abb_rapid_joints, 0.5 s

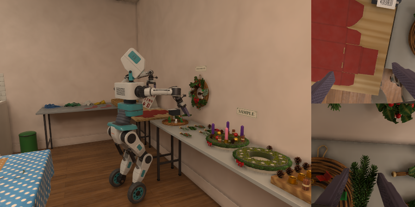R joints 93 64 -104 112 -122 72 -102, 535 -358 109, 46 -20 -87, -40 -92 0, 63. L joints 117 36 -95 85 -69 103 -129, 484 194 316, 0 0 -100, 0 -100 0, 128. Torso joints 298. Base. Camera -1055 -1729 535, 63 76 -14, 77 -64 -2
T_ROB_R: MoveAbsJ [93.5,63.9,-103.5,111.6,-122.4,71.9,-101.5], vmax, fine, tool0;
T_ROB_R: g_MoveTo 62.7;
T_ROB_L: MoveAbsJ [117.4,35.9,-95.3,85.0,-68.6,102.6,-129.5], vmax, fine, tool0;
T_ROB_L: g_MoveTo 128.0;
Set_torso [298.2];
Set_base [0.0,0.0,0.0];

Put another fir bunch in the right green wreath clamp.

T_ROB_R: MoveAbsJ [91.0,57.5,-103.1,106.0,-122.2,66.4,-107.0], vmax, fine, tool0;
T_ROB_R: g_MoveTo 58.8;
Set_base [-0.1,0.0,0.0];
